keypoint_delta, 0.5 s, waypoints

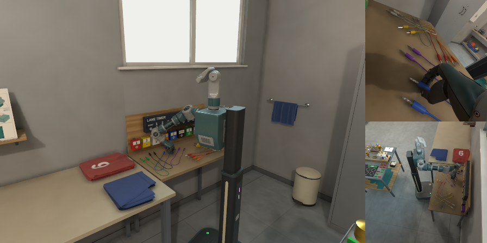R -110 742 1723, 2 99 16, 100 -1 -5, 11, tips 16 36 122, 23 62 124, 6 62 123, -10 39 59, -21 39 53. Base. Camera 1556, 0 26 96, 100 0 0

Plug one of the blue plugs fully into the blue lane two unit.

R508484499493500500502500499t500499500i500500499m500501500r500500501l500500501 B500500500
